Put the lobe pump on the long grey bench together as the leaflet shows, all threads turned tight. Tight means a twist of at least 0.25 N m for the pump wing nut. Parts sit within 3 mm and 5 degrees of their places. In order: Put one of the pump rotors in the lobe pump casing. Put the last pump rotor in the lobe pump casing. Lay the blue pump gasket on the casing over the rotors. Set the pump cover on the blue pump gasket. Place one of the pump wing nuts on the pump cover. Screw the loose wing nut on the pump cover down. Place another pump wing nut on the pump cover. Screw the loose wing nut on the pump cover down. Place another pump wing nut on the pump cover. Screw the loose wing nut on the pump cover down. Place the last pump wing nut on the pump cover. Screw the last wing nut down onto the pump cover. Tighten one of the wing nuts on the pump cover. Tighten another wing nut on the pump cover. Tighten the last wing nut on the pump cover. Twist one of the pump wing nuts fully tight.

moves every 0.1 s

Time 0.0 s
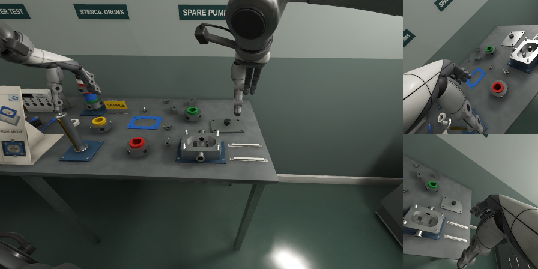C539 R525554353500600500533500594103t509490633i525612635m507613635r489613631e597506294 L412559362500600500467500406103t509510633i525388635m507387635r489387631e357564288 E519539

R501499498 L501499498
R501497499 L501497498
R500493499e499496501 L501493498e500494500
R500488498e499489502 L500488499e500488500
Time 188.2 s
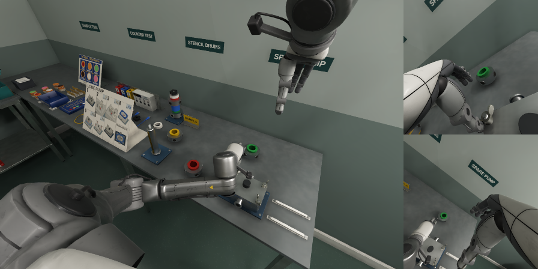C542 R550554346500600500552500585103t509490633i525612635m507613635r489613631e608505275 L541654379515594530461533414090t509506633i526399636m507400635r489456571e438631324 E531541

L498500507t504477501
L498499500t504476501e496499501
L497496493t504475501e495500500
L498482493t504476500e497496504
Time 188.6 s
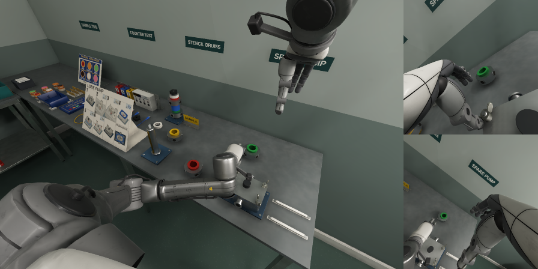C542 R550554346500600500552500585103t509490633i525612635m507613635r489613631e607505274 L540654377514594531461534414084t510500633i526399636m507400635r489456571e437631323 E531541

L501468495502503500500
L506466489501509500500t503482500
L510475479500515500500t499507501
L512482474500518500500t497516501
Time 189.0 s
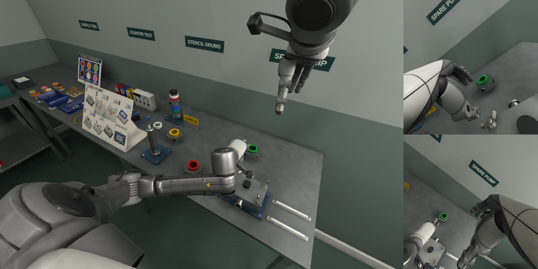C542 R550554346500600500552500585103t509490633i525612635m507613635r489613631e607505273 L542644373517594530454535419064t514480634i526399636m507400635r489456571e435627326 E531541

L513486473500519500500t497516500
L514489473500520500500e492487513
L514490473500520500500e493485514
L514490473500520500500e495485514
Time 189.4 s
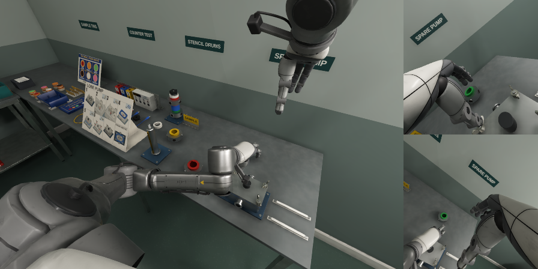C542 R550554346500600500552500585103t509490633i525612635m507613635r489613631e607505273 L548638360526594524431535437082t511498634i526399636m507400635r489456571e432622331 E531541

L514490473500519500500e497485514
L514490473499519500500
L514489474499519499500
L514490474499520499500
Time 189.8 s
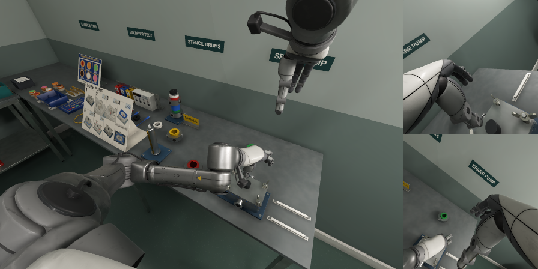C542 R550554346500600500552500585103t509490633i525612635m507613635r489613631e607505273 L554634349531594516416535458082t511498634i526399636m507400635r489456571e431616337 E531541

L514490473500520500500
L514491473500520500500
L514496474499519500500
L511515480499514500500
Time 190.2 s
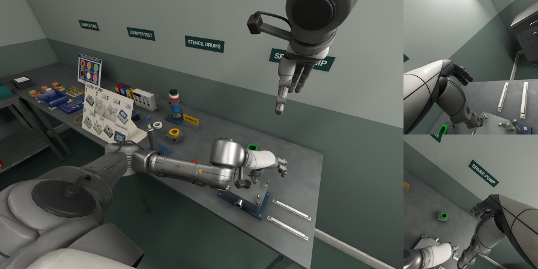C542 R550554346500600500552500585103t509490633i525612635m507613635r489613631e607505273 L559631340534594508408535481082t511498634i526399636m507400635r489456571e434608343 E531541

L508533487499509500500
L504538493499505500500
L501532497
L500517498
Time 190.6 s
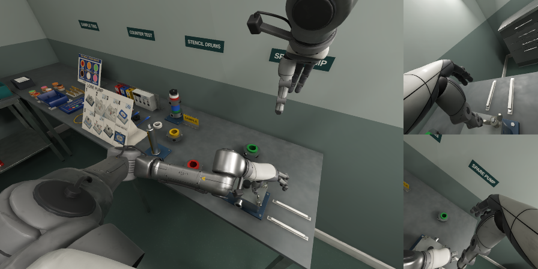C542 R550554346500600500552500585103t509490633i525612635m507613635r489613631e607505273 L562645335535594503407535492082t511498634i526399636m507400635r489456571e434613340 E531541

L500506498
L500500499
hold
L500499499
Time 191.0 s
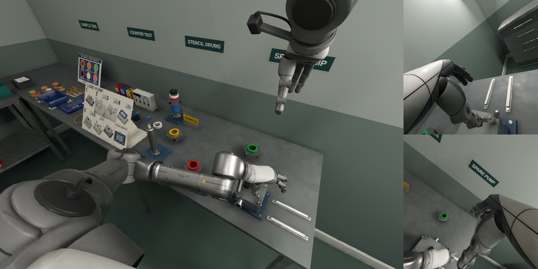C542 R550554346500600500552500585103t509490633i525612635m507613635r489613631e607505273 L562647335535594503407535492082t511498634i526399636m507400635r489456571e434614339 E531541

Le502512490
Le504526477
Le506533469
Le509534466
